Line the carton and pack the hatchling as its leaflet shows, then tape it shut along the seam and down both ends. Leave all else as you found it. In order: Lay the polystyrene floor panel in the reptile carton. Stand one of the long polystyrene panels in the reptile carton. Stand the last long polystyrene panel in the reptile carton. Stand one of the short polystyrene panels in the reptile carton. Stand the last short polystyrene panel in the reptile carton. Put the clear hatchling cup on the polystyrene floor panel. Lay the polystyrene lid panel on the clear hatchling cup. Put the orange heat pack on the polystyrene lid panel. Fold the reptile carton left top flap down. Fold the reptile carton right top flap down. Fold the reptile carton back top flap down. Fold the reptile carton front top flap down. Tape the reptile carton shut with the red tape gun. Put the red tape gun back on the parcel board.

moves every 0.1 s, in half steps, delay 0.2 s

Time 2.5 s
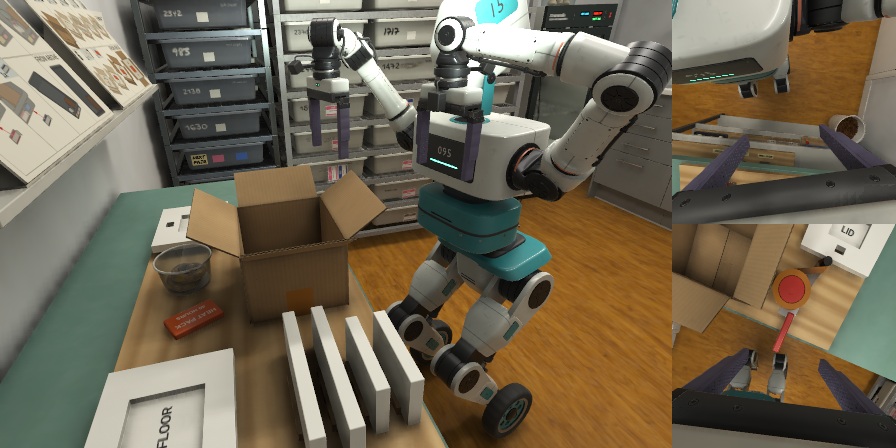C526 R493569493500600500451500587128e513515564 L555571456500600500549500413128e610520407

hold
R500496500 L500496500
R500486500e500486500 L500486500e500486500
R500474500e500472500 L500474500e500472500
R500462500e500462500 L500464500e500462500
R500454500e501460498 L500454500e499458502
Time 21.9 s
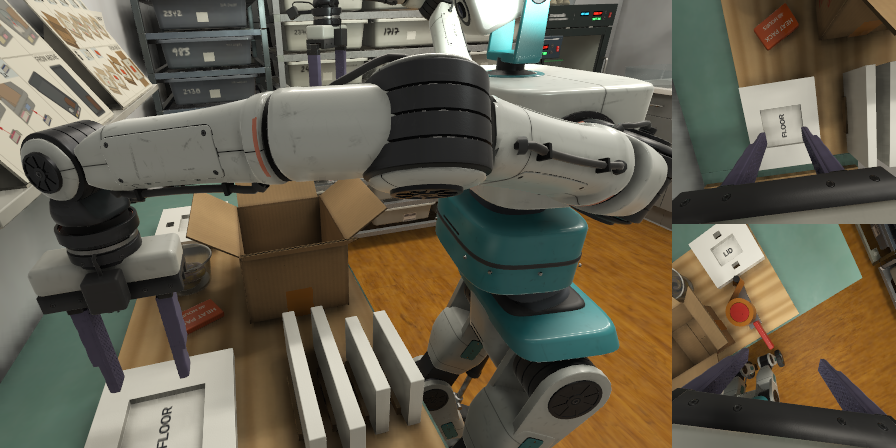C526 R494542508500600500542500591128e564485532 L440591335500600500597500525064e513516319

L497562490
L497576490e493544489
L498570495
L501556498
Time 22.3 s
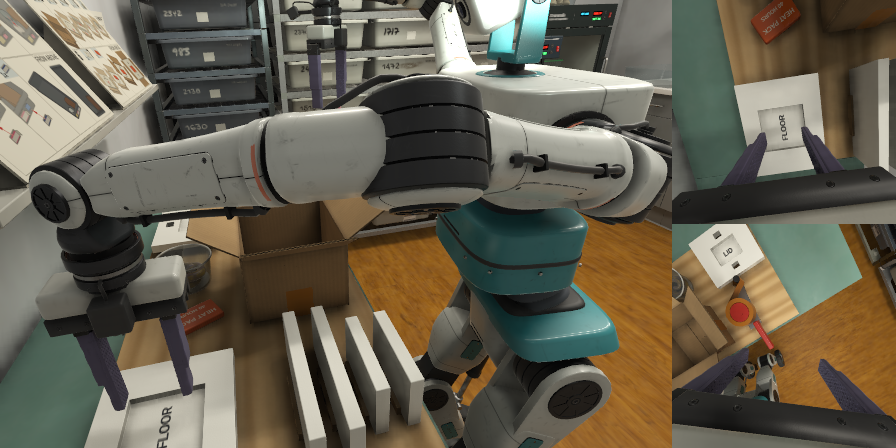C526 R494542508500600500542500591128e564485532 L440601334500600500597500525064e512521318

L500538500499500502516
L500520500
hold
hold
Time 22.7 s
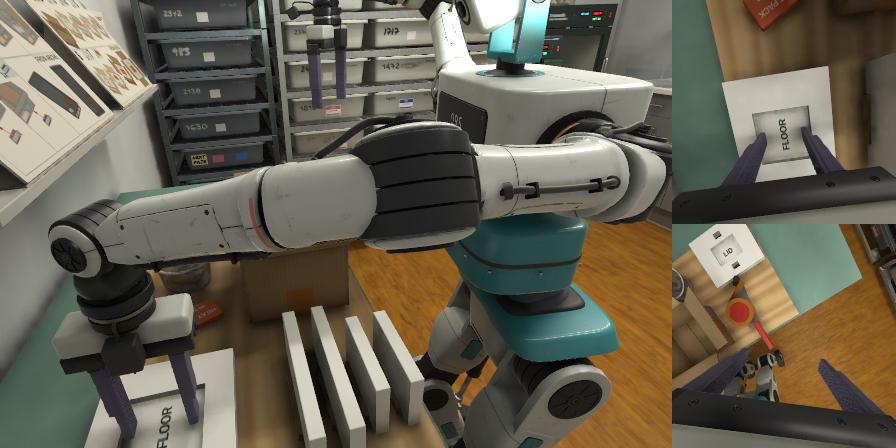C526 R494542508500600500542500591128e564485532 L440610334500600500597500525064e511526318

hold
hold
hold
hold
hold
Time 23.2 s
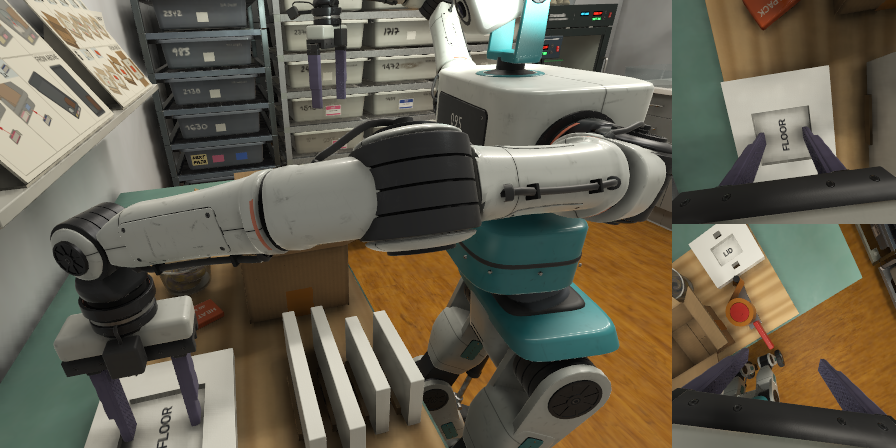C526 R494542508500600500542500591128e564485532 L440611334500600500597500524077e511526318

hold
L502470501
L504438499
L513410498
L522400497
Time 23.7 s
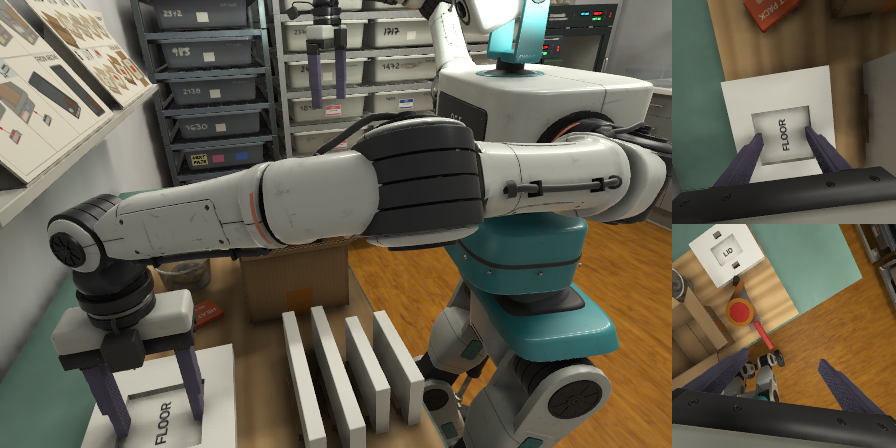C526 R494542508500600500542500591128e564485532 L440604334499600500597501525077e512523317

L527394496
L527394496
L527394496
L527394503e523450506
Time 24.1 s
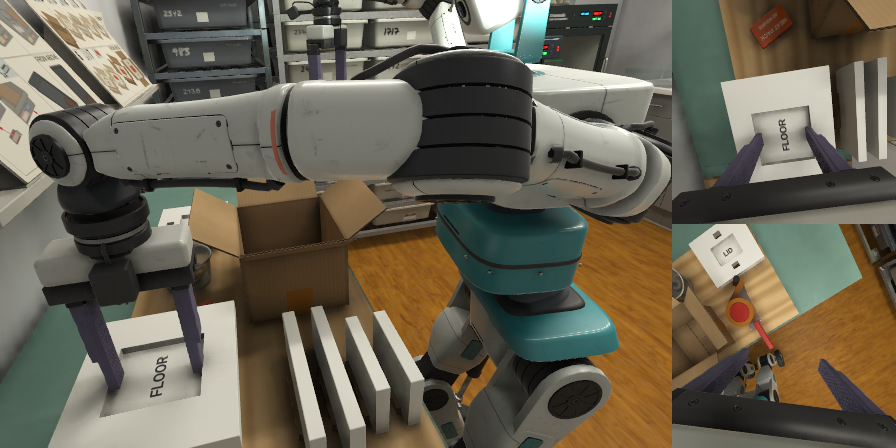C526 R494542508500600500542500591128e564485532 L445581333499600500597501525077e518512313

L526402522
L525414549
L520444579
L513472598
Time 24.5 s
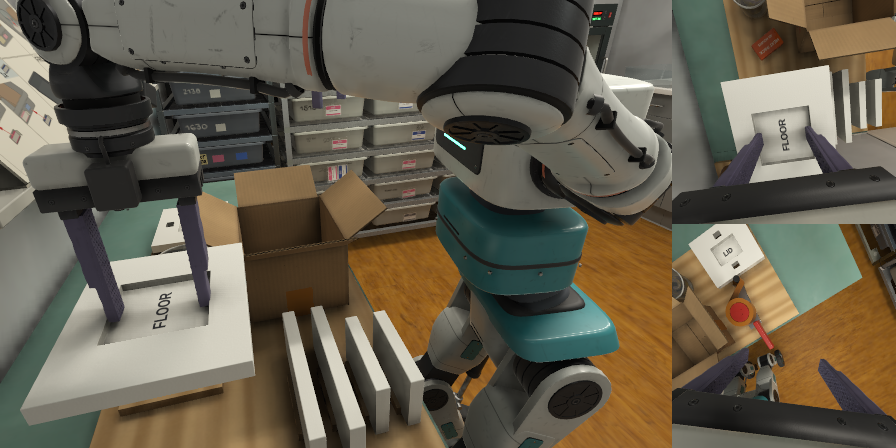C526 R494542508500600500542500591128e564485532 L451560338499600500597501524077e523502316

L507492608
L505500609e479484554
L507504610
L507504610
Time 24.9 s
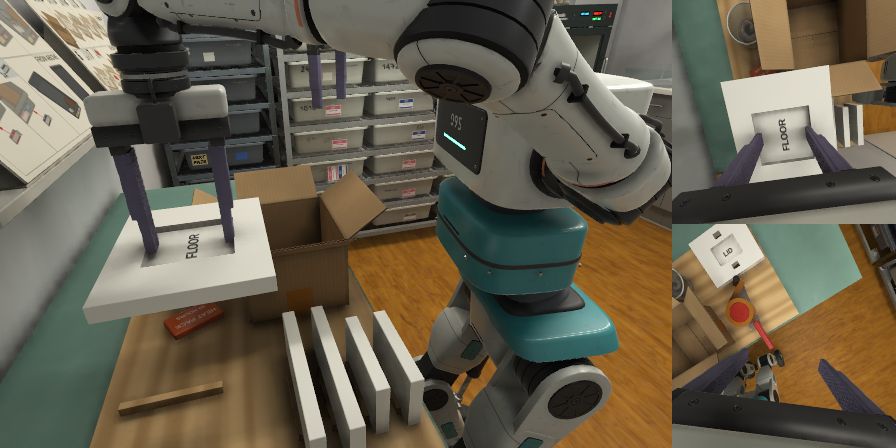C526 R494542508500600500542500591128e564485532 L453556361500600500597500525077e519498326

L504504611
L505504609
L505504609
L505504609
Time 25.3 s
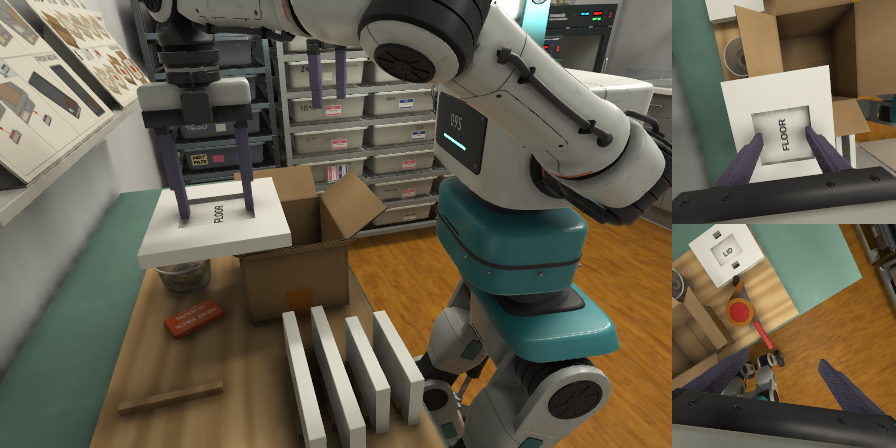C526 R494542508500600500542500591128e564485532 L455557385500600500597500525077e514497340

L507504610e485504588
L505504609e492506592
L505504601
L504504586
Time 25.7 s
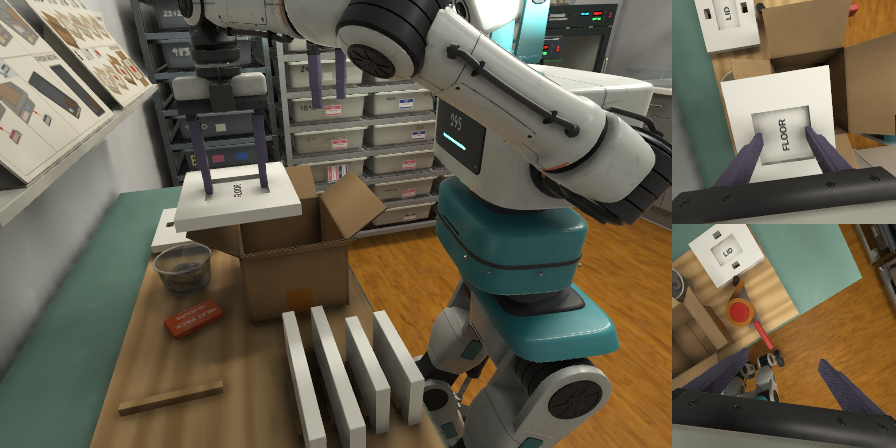C526 R494542508500600500542500591128e564485532 L456558409500600500597500525077e511499359

L501502551
L500500517
hold
hold
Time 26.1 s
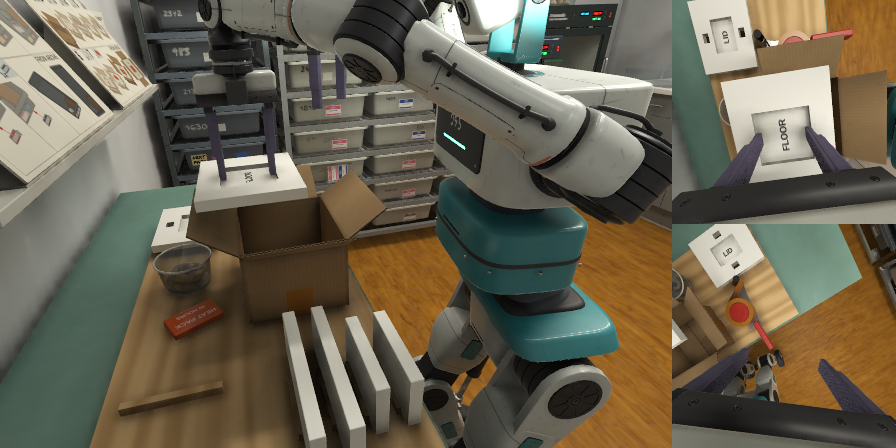C526 R494542508500600500542500591128e564485532 L457558421500600500597500525077e511501370

hold
hold
L522512499502500505500
L545526499505500510500
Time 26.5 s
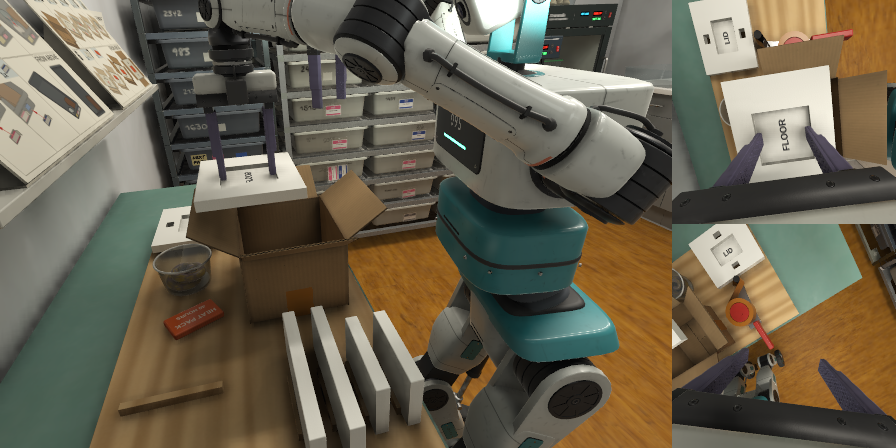C526 R494542508500600500542500591128e564485532 L457558421500600500597500524077e511501370

L558534499506500515500
L561540500507500515500
L547548499506500508500
L524552498503500503500e503498480
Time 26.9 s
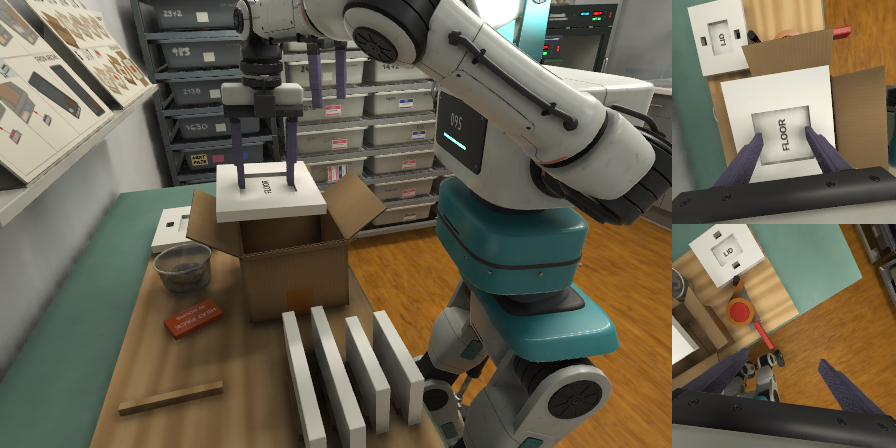C526 R494542508500600500542500591128e564485532 L468566421489599504596509525077e514493355

L509548499e496506494
L504538499e494510498
L505526498e494508498
L508516494499502497500e496504499
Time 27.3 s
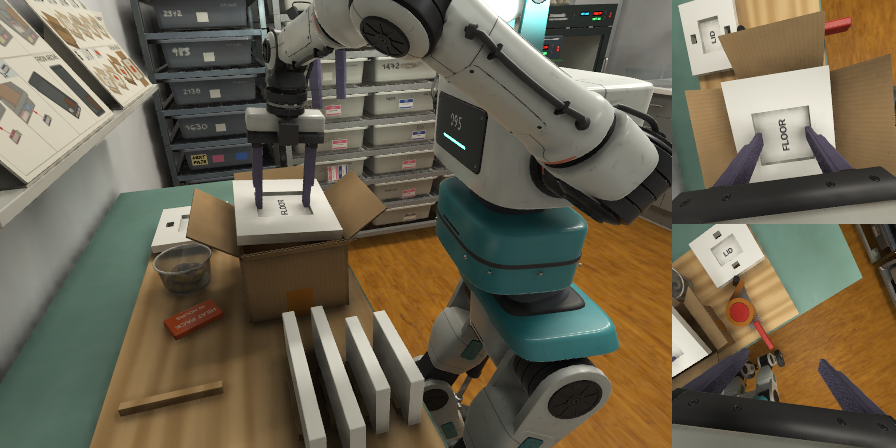C526 R494542508500600500542500591128e564485532 L471576421487599506596511525077e514494352

L506516496496500492500
L503524499494500485500
L500530500493500485500
L498532499492500487500
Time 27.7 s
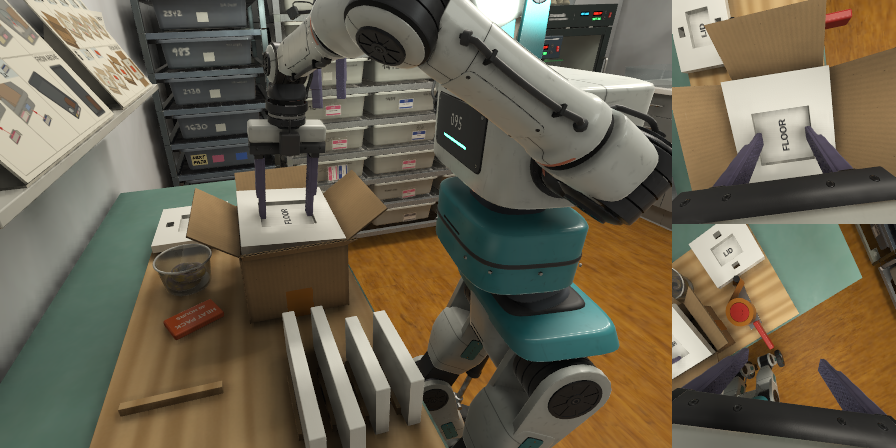C526 R494542508500600500542500591128e564485532 L472580420493600503597506525077e512497354

L500538500496500492500
L500550500
L500558500500500500500
L498560499
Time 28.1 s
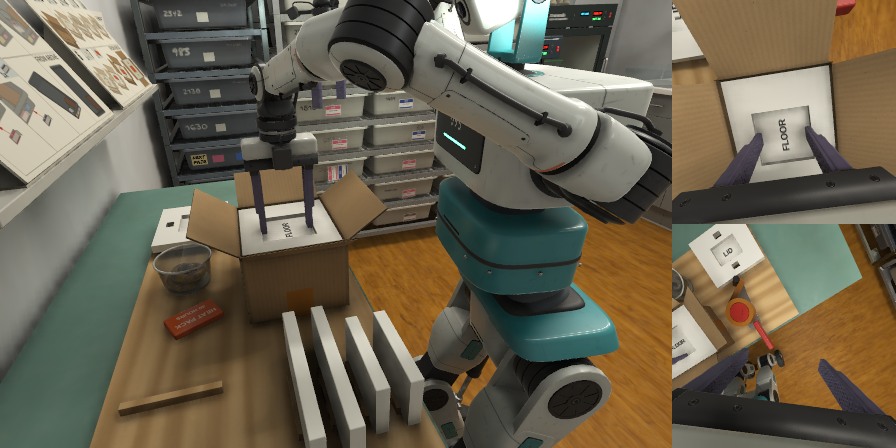C526 R494542508500600500542500591128e564485532 L472589420500600500597500525077e509503357

L499562502
L499562502
L500558500
L500552500e493520508
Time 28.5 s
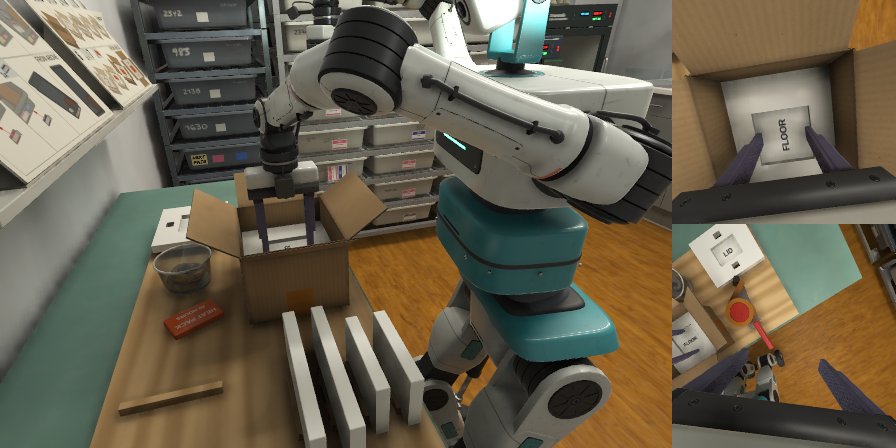C526 R494542508500600500542500591128e564485532 L472602420500600500597500525077e506509358

L500540500e495514509
L500524500
L500512500
hold
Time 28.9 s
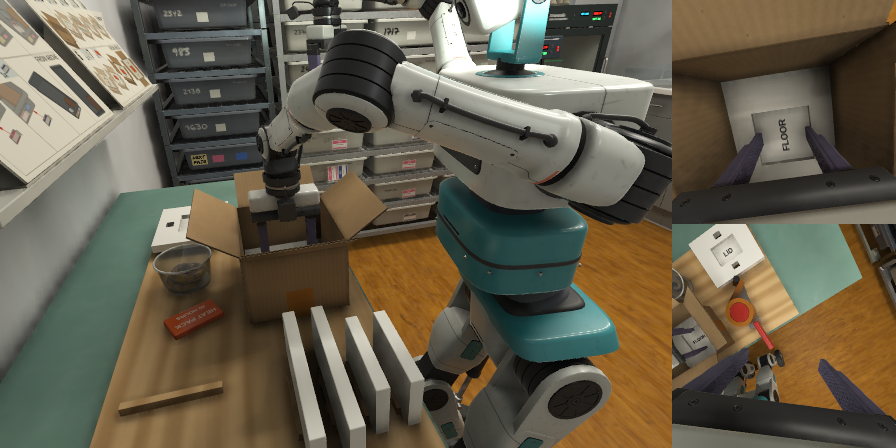C526 R494542508500600500542500591128e564485532 L472611420500600500597500525077e504513360

hold
L498498499500500500490
hold
L500500500
hold
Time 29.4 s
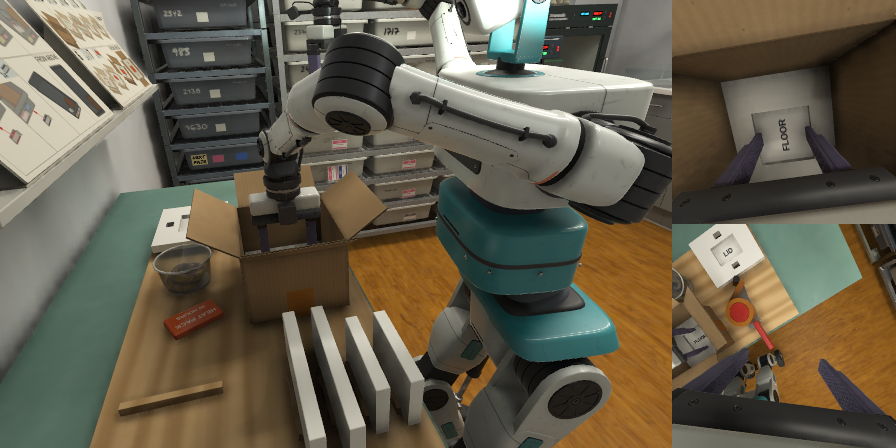C526 R494542508500600500542500591128e564485532 L472612420500600500597500525077e504513360

hold
hold
L500474500
L500446500500500500467
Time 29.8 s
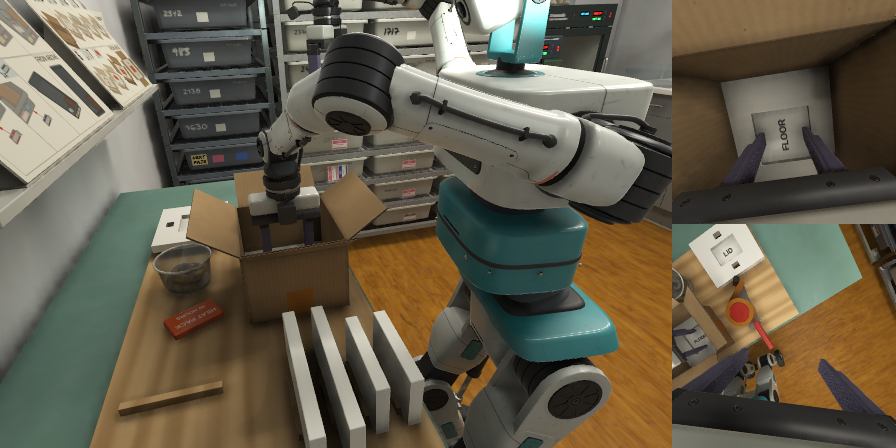C526 R494542508500600500542500591128e564485532 L472612420500600500597500525067e504513360

L501422496
L502408494
L500398494
L501396492
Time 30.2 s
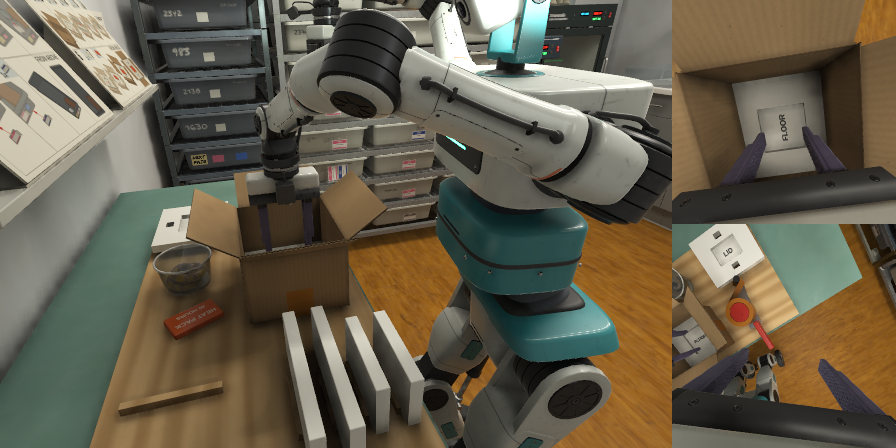C526 R494542508500600500542500591128e564485532 L472596420500600500597500524059e507506357

L503396486e527454490
L503400478
L507416454
L513440426
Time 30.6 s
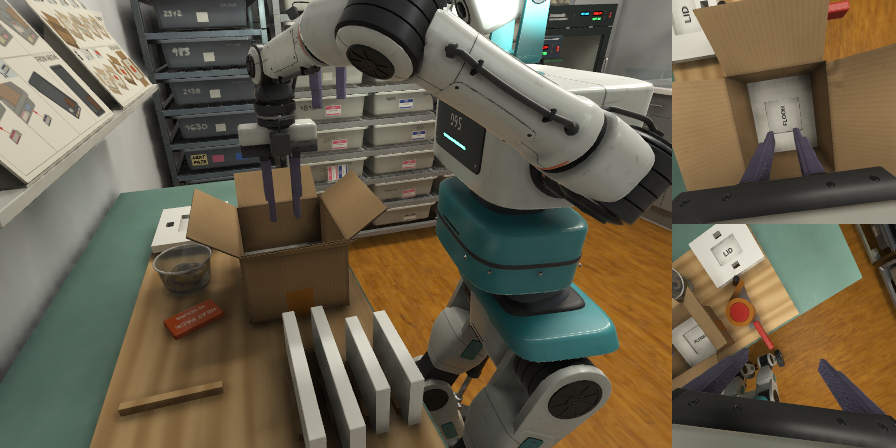C526 R494542508500600500542500591128e564485532 L472573417499600500597501525034e513496354

L517468407
L518488398
L517498396e534496412
L517502394e539500416
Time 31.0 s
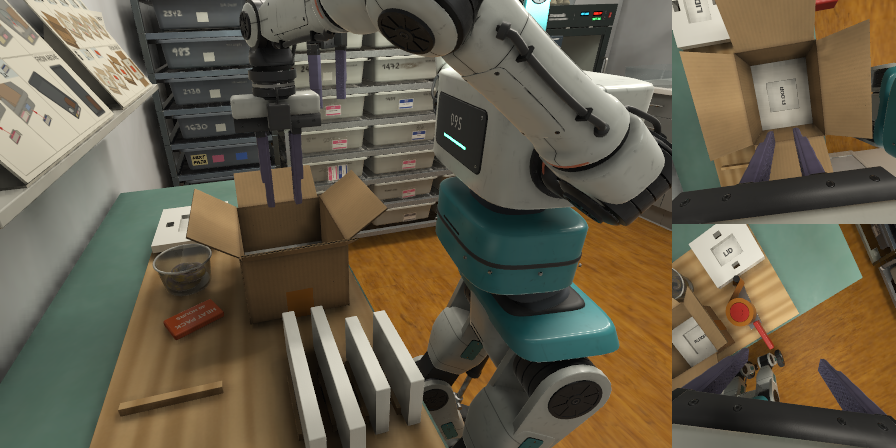C526 R494542508500600500542500591128e564485532 L476565398499600500597501525034e519492336

L519500395e543506418
L519500395e544512422
L517504396e545516425
L516514398e546524429
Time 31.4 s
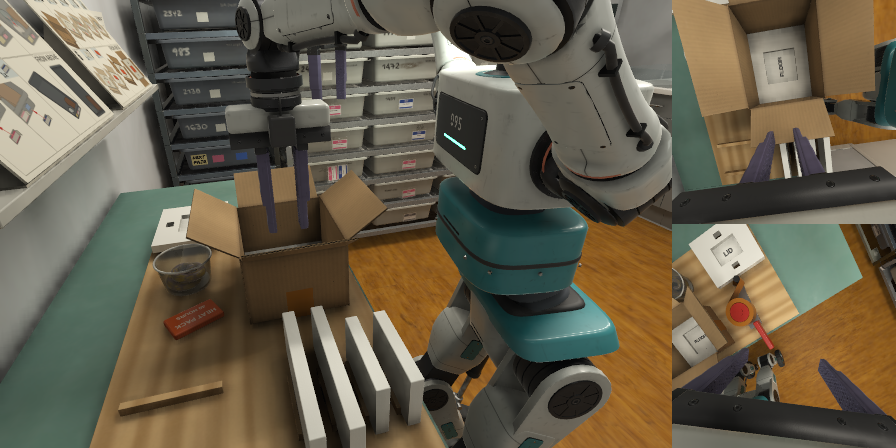C526 R494542508500600500542500591128e564485532 L480565374499600500597501525034e529493317

L516530404e542532434
L515546414e537536443
L513554432e528534457
L508548452498498499500e519526470
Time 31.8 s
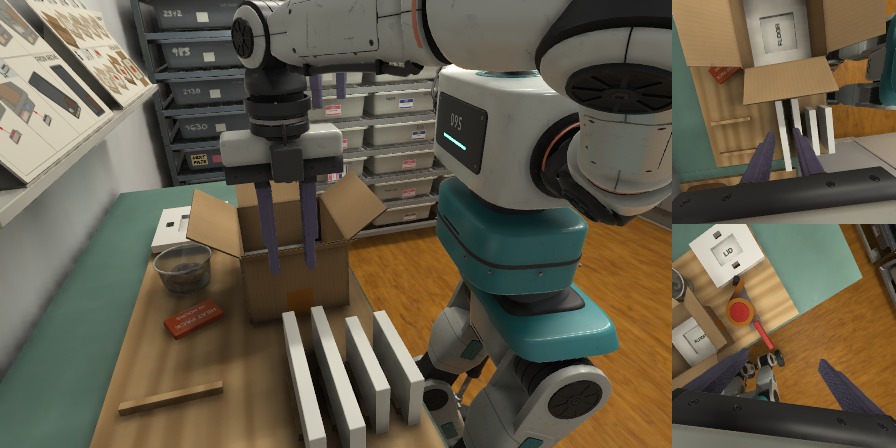C526 R494542508500600500542500591128e564485532 L483571353500600500597500524034e538500302

L505528474
hold
hold
hold
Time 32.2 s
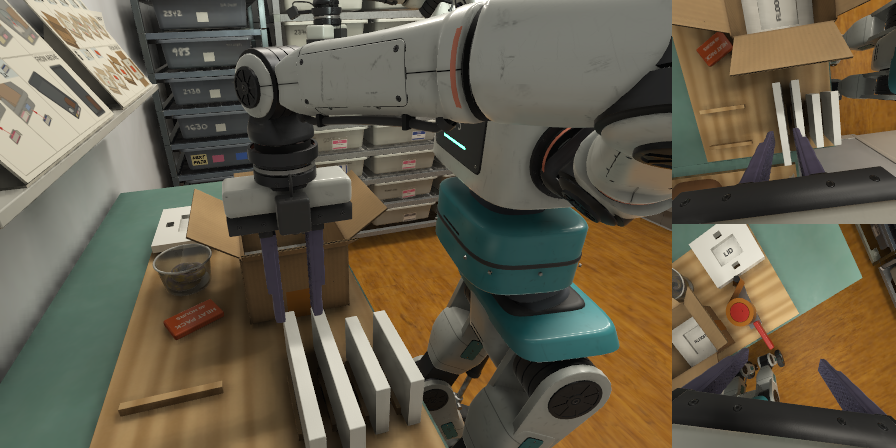C526 R494542508500600500542500591128e564485532 L484578347500600500597500525034e541504298

hold
L497524497
L496548492
L499564491
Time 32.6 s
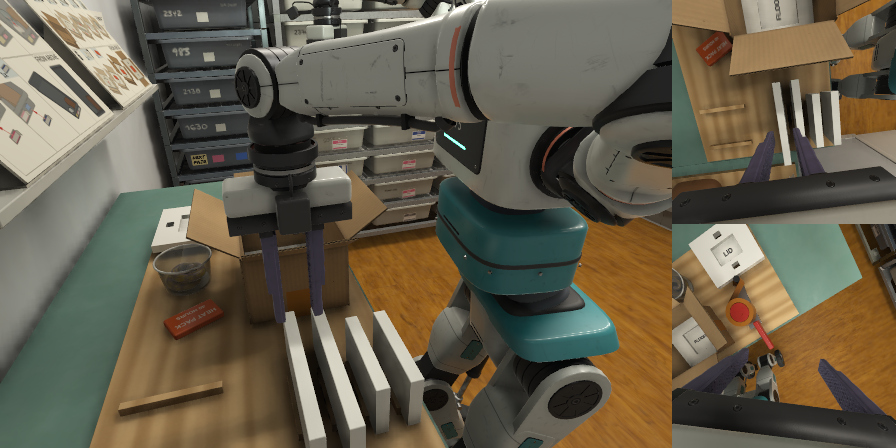C526 R494542508500600500542500591128e564485532 L484579347500600499597500525034e540504298

L496566492e488540485
L498562495502500501500
L499554497
L500540500
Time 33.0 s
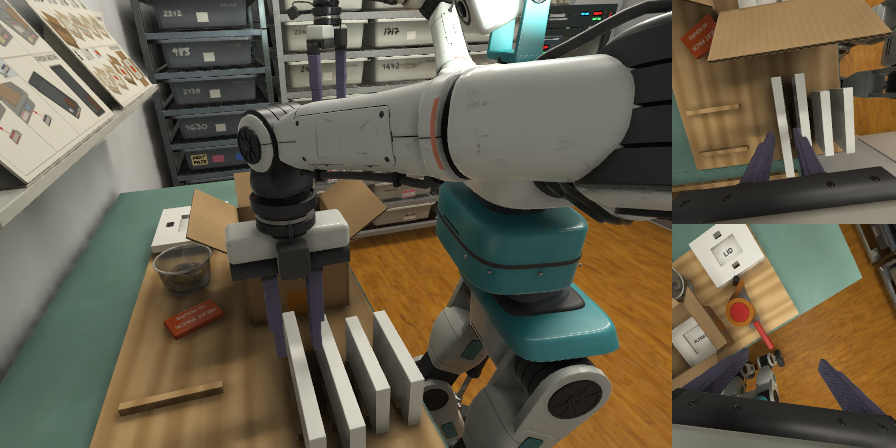C526 R494542508500600500542500591128e564485532 L483593345500600500597500525034e538512295

L500526500
L500514500
hold
hold
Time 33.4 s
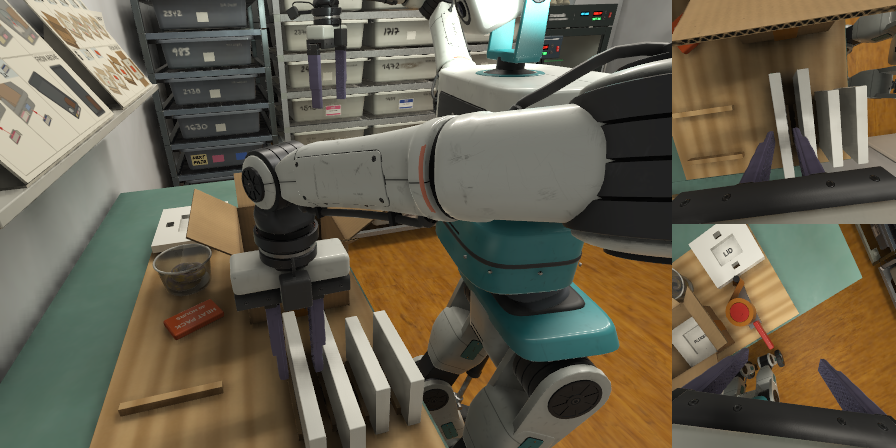C526 R494542508500600500542500591128e564485532 L483600345500600500597500525034e537514295

L500500500500500500478
hold
hold
hold
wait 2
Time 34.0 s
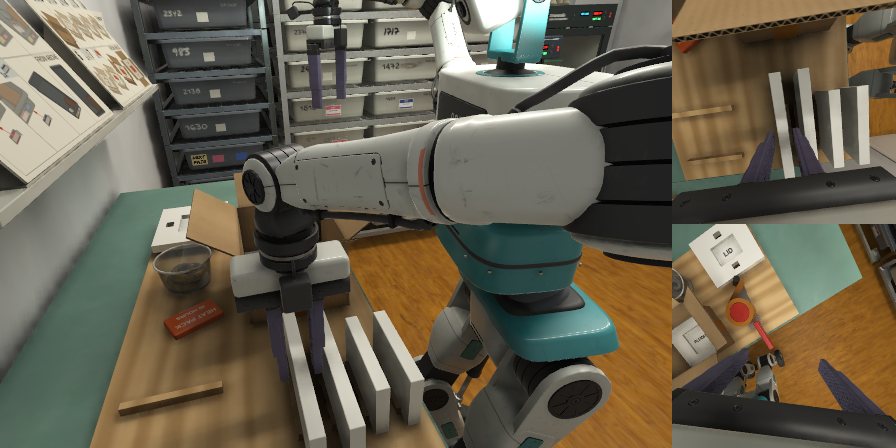C526 R494542508500600500542500591128e564485532 L483600345500600500597500525018e537514295

hold
L500498500500500500494
hold
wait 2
L500472500
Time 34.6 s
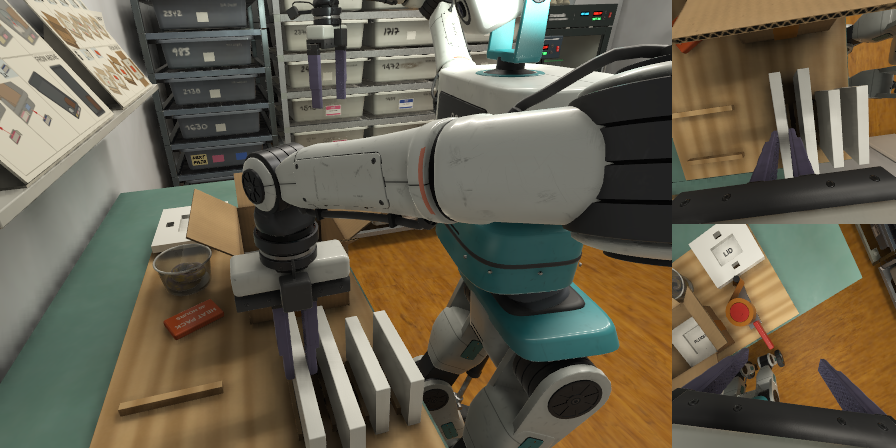C526 R494542508500600500542500591128e564485532 L483600345500600500597500525018e537514295

L500442500
L501422498
L502412494e517468506
L503404492
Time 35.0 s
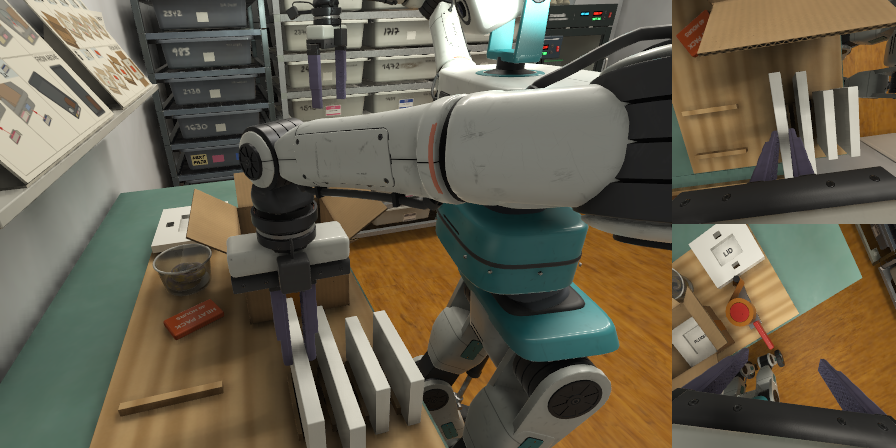C526 R494542508500600500542500591128e564485532 L483589345500600500597500525018e539511295

L503398492
L503398491
L503400492
L497402503e502460524
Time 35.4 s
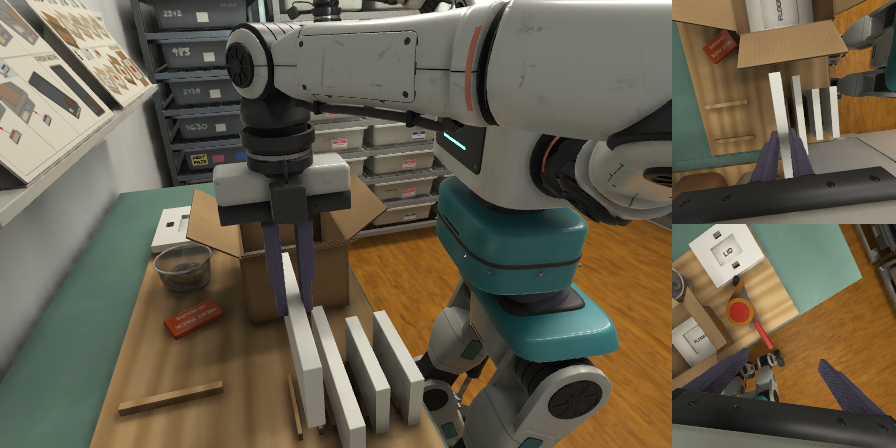C526 R494542508500600500542500591128e564485532 L484567343500600500597500525018e543505296

L491408520497500501500e492454535
L480436552497500503500e476458545
L470466581498500506500e464464555
L464490593497500508500e458470560
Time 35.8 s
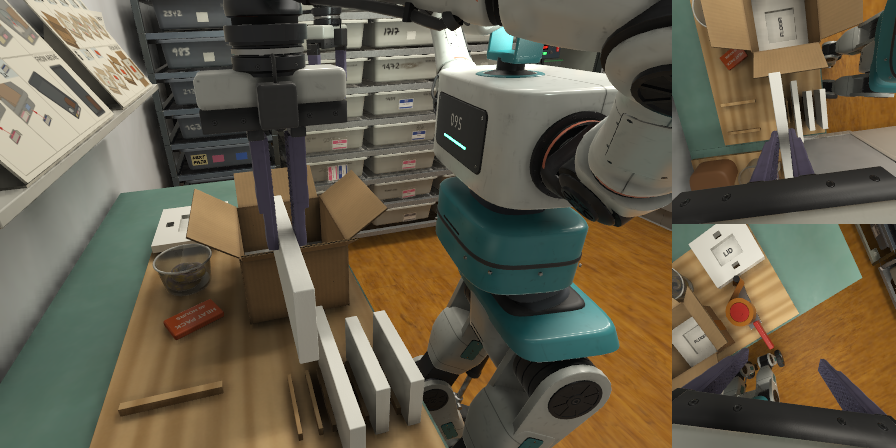C526 R494542508500600500542500591128e564485532 L482548348499600500597501525018e541496303

L464500598499500508500e458476562
L464504598499500508500e459480564
L465506596499502510500e461484569
L462504597499502510500e463488572
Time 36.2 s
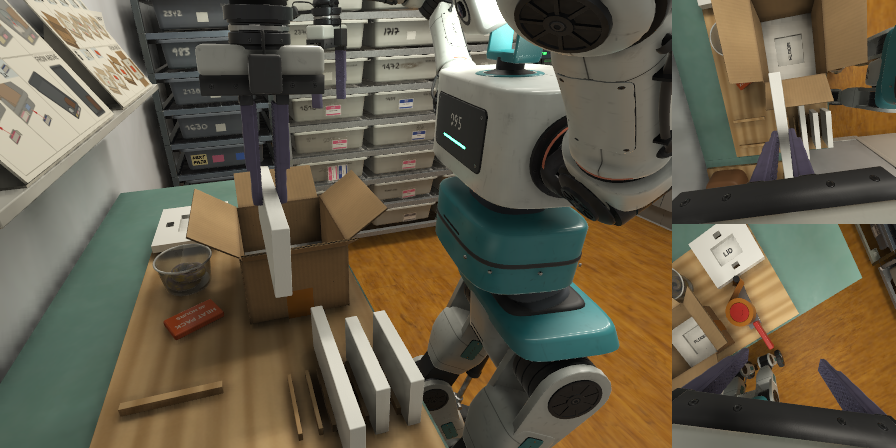C526 R494542508500600500542500591128e564485532 L474547369494600497597507525018e531490318

L462502597499500508500e465490577
L464504598499500508500
L464506598499500508500
L465504596499500508500
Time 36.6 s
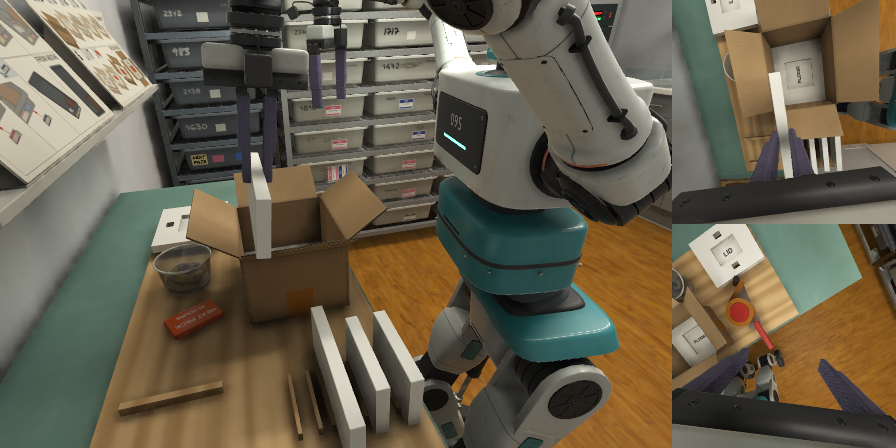C526 R494542508500600500542500591128e564485532 L467548390488599496596513525018e523488336

L466504594499500508500
L468502588499500510500
L472502575499502508500
L483502545
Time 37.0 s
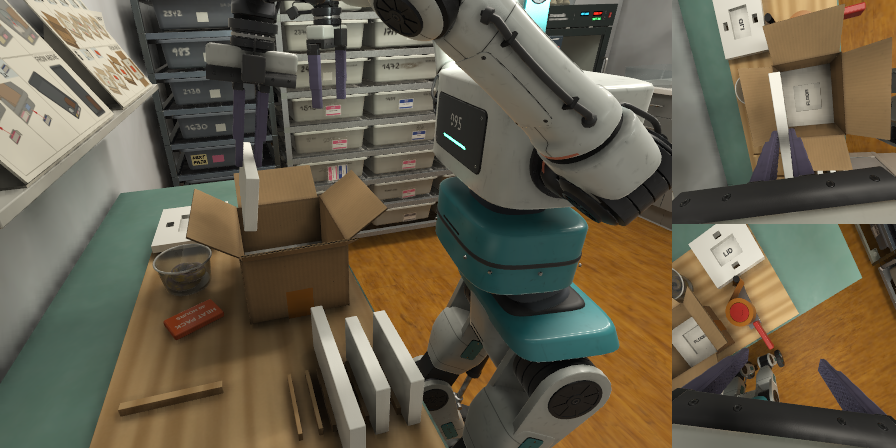C526 R494542508500600500542500591128e564485532 L459549411482598494595518525018e517490356

L494502513501500503500
hold
L501498498
hold
